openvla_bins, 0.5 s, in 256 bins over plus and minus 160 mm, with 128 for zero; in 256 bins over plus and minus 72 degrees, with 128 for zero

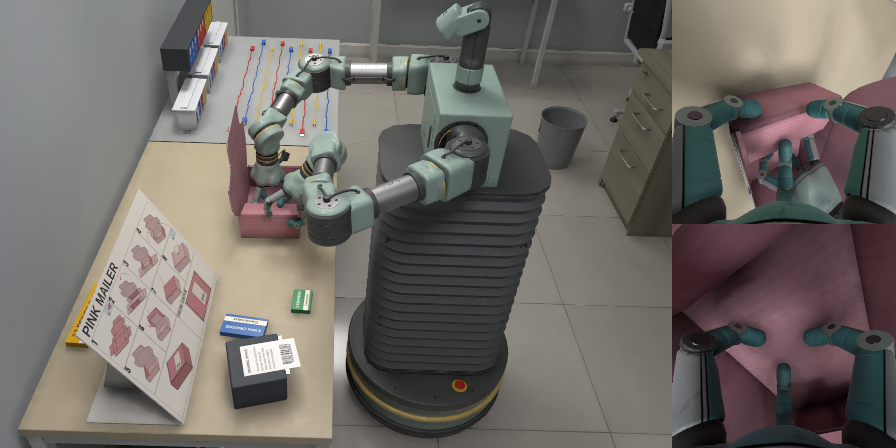R -191 -56 1788, -3 78 63, 52 55 -65, 46, tips 0 -30 133, 28 16 132, -28 16 133. L -148 -25 1638, -54 64 54, -71 -1 -70, 56, tips 0 36 138, 31 -18 137, -32 -16 137. Base. Camera 1105, 3 -77 -64

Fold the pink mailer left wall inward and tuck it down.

128 128 128 128 128 128 93 128 128 128 128 128 128 128 128 128 126 142 142 122 134 134 104 128 128 128 128 128 128 128 127 129 128 128 128
